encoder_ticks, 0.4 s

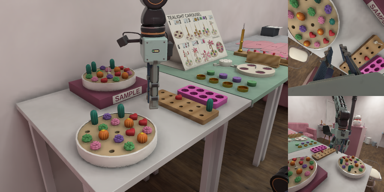R joints -20 44 26 95 -23 46 1, 443 332 91, 0 1 -100, 82 -58 -1, 30. Torso joints 333. Camera 3 754 377, 68 -60 -41, -67 -74 -2
1819,2543,2340,3131,1781,2577,2063,30,333

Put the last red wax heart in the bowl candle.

1977,2497,2373,3218,1762,2550,1840,30,333
